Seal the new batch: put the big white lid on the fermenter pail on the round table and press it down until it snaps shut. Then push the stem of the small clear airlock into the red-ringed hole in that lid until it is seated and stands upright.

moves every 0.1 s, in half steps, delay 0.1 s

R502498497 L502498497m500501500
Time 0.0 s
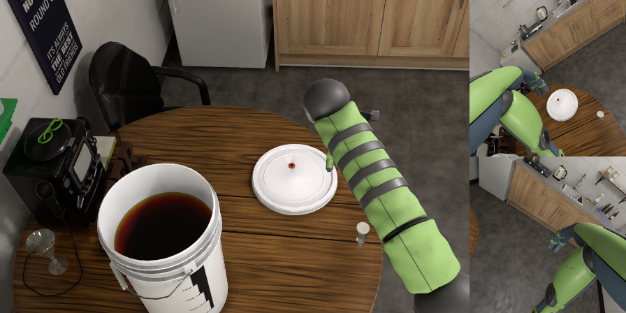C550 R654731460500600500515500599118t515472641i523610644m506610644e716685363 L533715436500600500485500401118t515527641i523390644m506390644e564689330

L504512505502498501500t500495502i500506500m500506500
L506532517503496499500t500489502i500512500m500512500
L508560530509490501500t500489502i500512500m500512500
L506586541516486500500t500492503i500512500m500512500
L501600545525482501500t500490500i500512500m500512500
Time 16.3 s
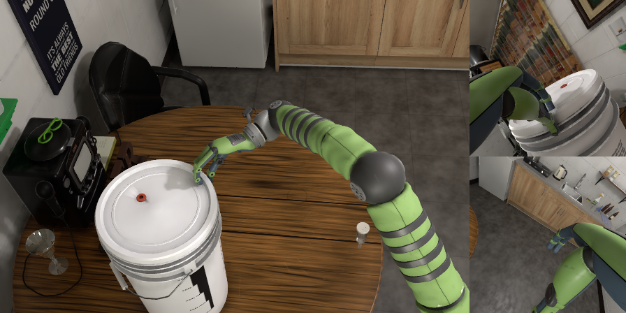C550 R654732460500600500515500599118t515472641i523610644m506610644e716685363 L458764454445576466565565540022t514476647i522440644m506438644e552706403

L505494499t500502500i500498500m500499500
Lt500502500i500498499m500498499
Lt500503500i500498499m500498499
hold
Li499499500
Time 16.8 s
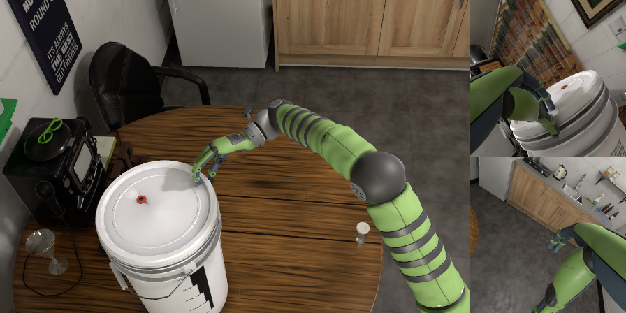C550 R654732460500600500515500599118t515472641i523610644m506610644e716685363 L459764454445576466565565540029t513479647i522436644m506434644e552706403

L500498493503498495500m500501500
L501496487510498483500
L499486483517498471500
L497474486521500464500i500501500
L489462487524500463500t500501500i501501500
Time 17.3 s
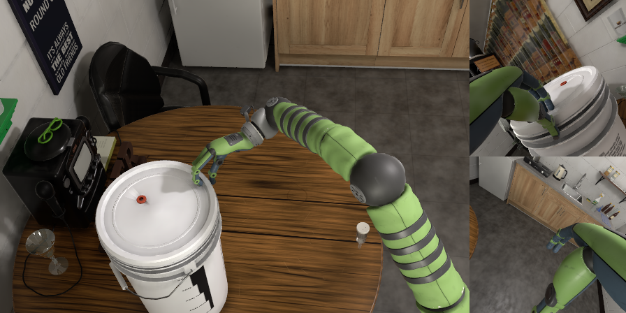C550 R654732460500600500515500599118t515472641i523610644m506610644e716685363 L459764453452583470570556544031t513481647i521435644m506434644e551705400

L481454484524500463500t501502500
L459454471524500463500m500501500
L433464453524500463500t501501500i501500500
L407478438523500465500
L395490430522500467500t501500500
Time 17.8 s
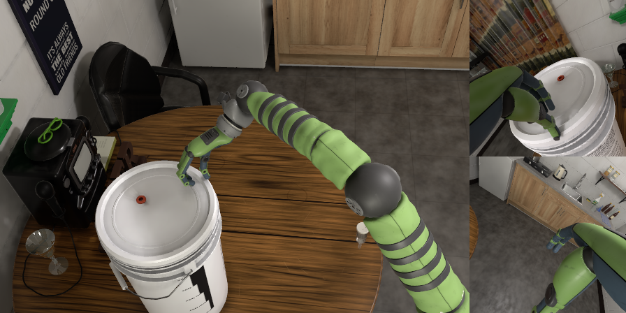C550 R654732460500600500515500599118t515472641i523610644m506610644e716685363 L453756449480597487582524552032t514482647i522436644m506435644e547703393

L393500429520500470500
L399508431517500475500
L420516443512502484500
L450522463
L476526481
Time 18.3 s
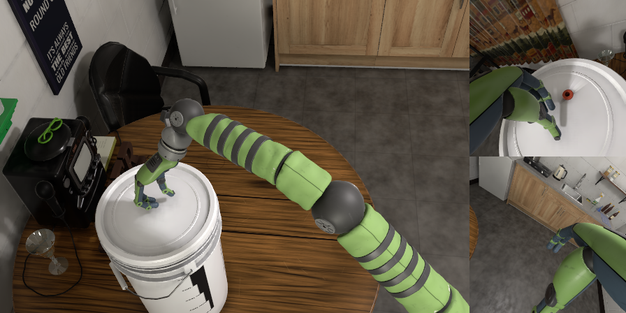C550 R654732460500600500515500599118t515472641i523610644m506610644e716685363 L430758434503600501585497553032t515482647i523436644m506436644e529717393

L495526492
R504498498 L500526496
L502528497i500499500
L504532498
hold
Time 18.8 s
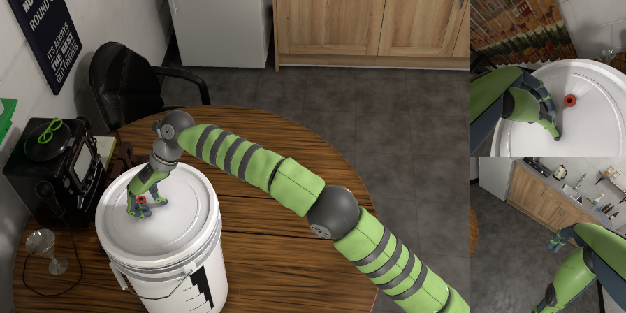C550 R655731460500600500515500599118t515472641i523610644m506610644e716685363 L427761433501600502585498553032t515484646i523437643m506436643e529716392

L503530499
Lt500498500i500497501m500498501
Li500497502
hold
L502514497t500505500i500489502m501491502
L502488497500500500500t500513499i500481502m501483502
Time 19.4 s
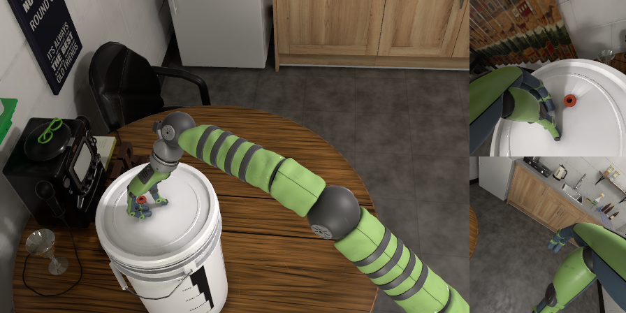C550 R655732460500600500515500599118t515472641i523610644m506610644e716685363 L427761433501600503585497553032t515484646i523437643m506436643e529716392

L509454496504496505500t500521498i500473501m501475501
L524418498513488513500t500526496i500471499m500473499
L555402502519480518500t500513498i500490499m499490499
L590416509520474521500t500503499i500502500m499501500
L615448517516474521500t500496500i500508500m500507500
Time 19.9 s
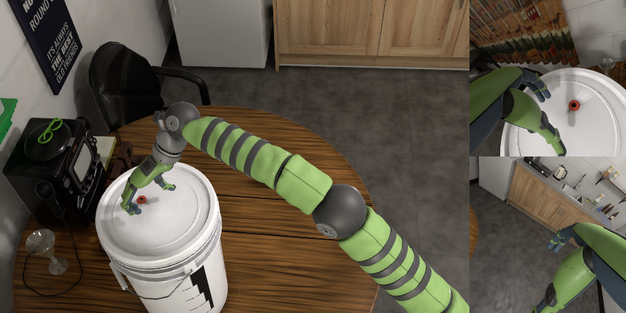C550 R654731460500600500515500599118t515472641i523610644m506610644e716685363 L431750433495599509581499558087t515509644i523406643m507407643e534710388

L628478523510474518500i500505500
L630502524507476516500m500502500
L630520524504478512500
L628532523503480511500
L627540522504482509500
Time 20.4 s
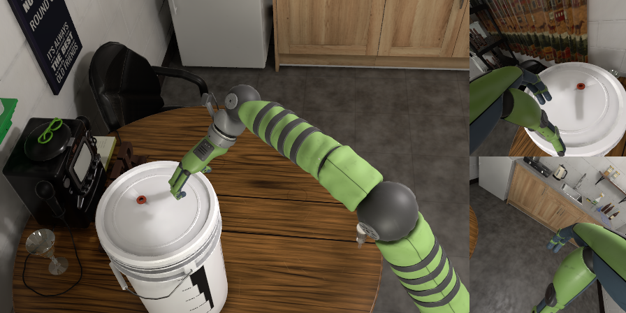C550 R654731460500600500515500599118t515472641i523610644m506610644e716685363 L460746440477596515567504574075t515504644i523413644m506414644e553693374

L625544521504484509500
L624550518504486509500
L621554519502486508500
L620560518502488508500
L616562516504488509500
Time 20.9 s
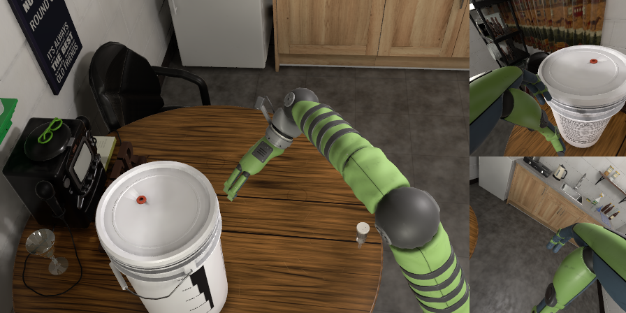C550 R654731460500600500515500599118t515472641i523610644m506610644e716685363 L485756444468594515558507581075t515504644i523413644m506414644e557690370

L615566515504490509500
L615566515506490510500
L613570514506492510500
L611574513504494512500
L609576512506494513500
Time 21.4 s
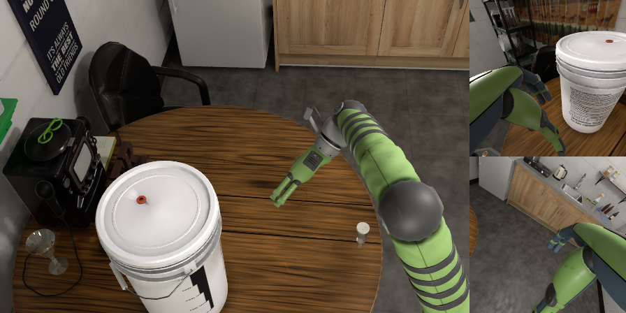C550 R654731460500600500515500599118t515472641i523610644m506610644e716685363 L513773449458589515550509586075t515504644i523413644m506414644e559691376

L608578511506494513500
L606580510509496512500
L605584507508496514500
L604586506510498515500
L601588507511498516500
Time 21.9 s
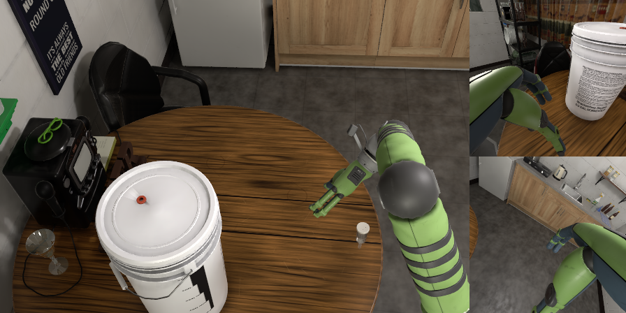C550 R654731460500600500515500599118t515472641i523610644m506610644e716685363 L537792452447583519546510588075t515504644i523413644m506414644e562695392

L599590506513500517500
L596594503513500517500
L594596502512502519500
L592598501514502520500
L591600500517504522500
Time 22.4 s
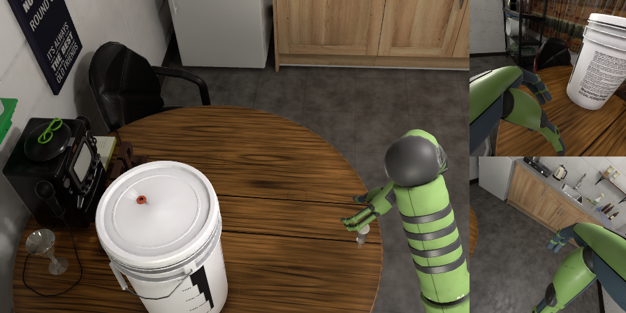C550 R654731460500600500515500599118t515472641i523610644m506610644e716685363 L557811454437573526545508589075t515504644i523413644m506414644e570704411

L587604498519506523500
L581608497521506524500
L575612496521506527500
L569618494525508529500
L554608495523508528500
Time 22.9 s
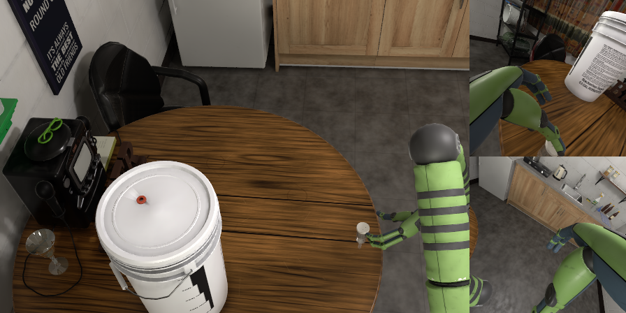C550 R655731460500600500515500599118t515472641i523610644m506610644e716685363 L577837455424552539548503588075t515504644i523413644m506414644e597732440

L534586497520506521500
L514554499513502513500
L505526499
hold
hold
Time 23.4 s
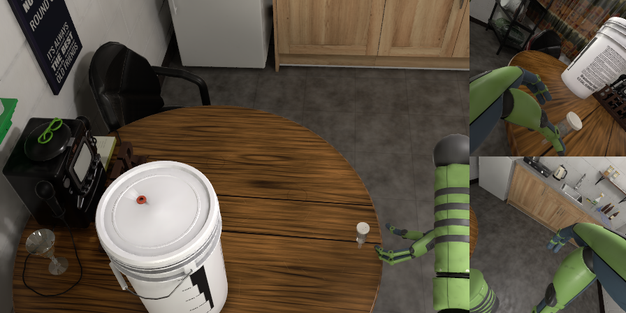C550 R655731460500600500515500599118t515472641i523610644m506610644e716685363 L583851455420537547550500586075t515504644i523413644m506414644e609747446

hold
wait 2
L498500499
L497500501
hold
hold
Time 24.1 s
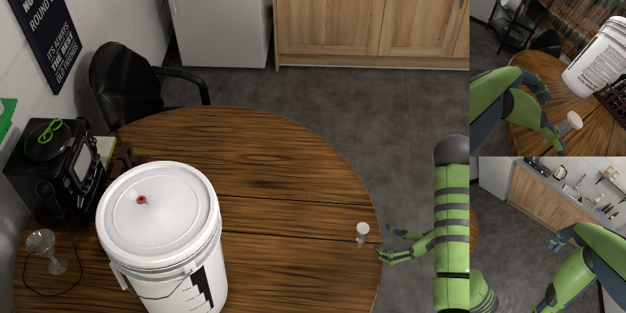C550 R655731460500600500515500599118t515472641i523610644m506610644e716685363 L582852455420537547550499586075t515504644i523413644m506414644e609747446

hold
L480508509499502502500t500497500i500503500m500503500e484512507
L459518522t500495501i500505500m500505500
L439526531t500495501i500505500m500505500
L438526533t500495501i500505500m500505500
L449522528t500495501i500505500m500505500
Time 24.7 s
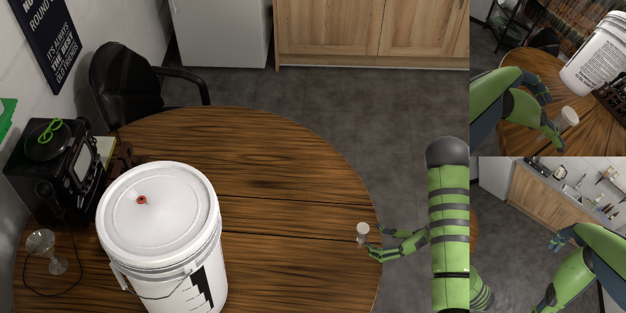C550 R655731460500600500515500599118t515472641i523610644m506610644e716685363 L573856460420537547551500586064t515498645i523419644m506419644e604750447

L463516520t500496500i500505500m500505500
L479508511t500496500i500505500m500505500
Lt500496500i500505500m500505500
Lt499495500i500505500m500505500
Lt499495500i500505500m500505500
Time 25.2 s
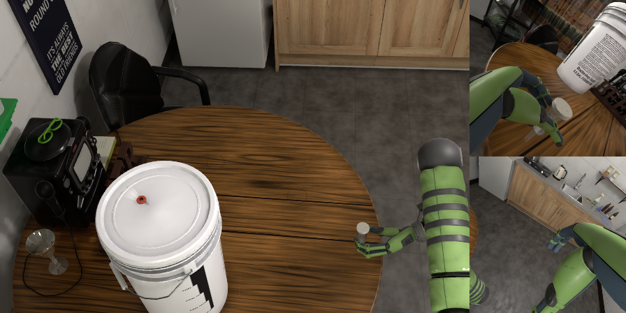C550 R655731460500600500515500599118t515472641i523610644m506610644e716685363 L568858463420537547551500586048t515490646i523427644m506427644e601752448

Lt500495500i500505500m500505500
Lt500495500i500505500m500505500
Lt500495500i500505500m500505500
Lt499500500i501500500m500505500
Lt500498500i500502499m500501499
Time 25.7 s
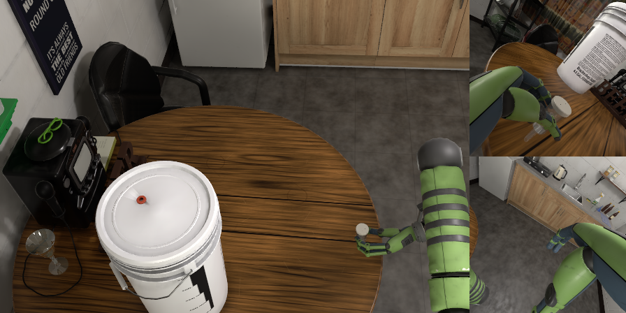C550 R655731460500600500515500599118t515472641i523610644m506610644e716685363 L568858463420537547551500586035t515484647i523432644m506433644e601752448

Lt500493501i499504499m500501499
Lt501488501i499507498m500502498
L499494497m500503499
L498478499500498500500i499508498m500505498
L496454500
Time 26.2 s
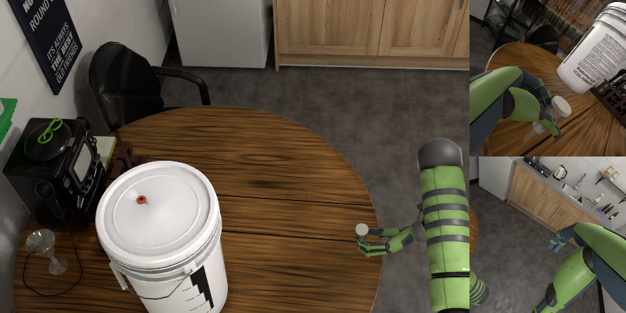C550 R655731460500600500515500599118t515472641i523610644m506610644e716685363 L568857463420537547551500586033t515481647i523433644m506433644e601751448

L486420503500496500500
L474394508500496500500m500504499
L463380511500494500500
L456380511499494502500e448406450
L449382511499494502500
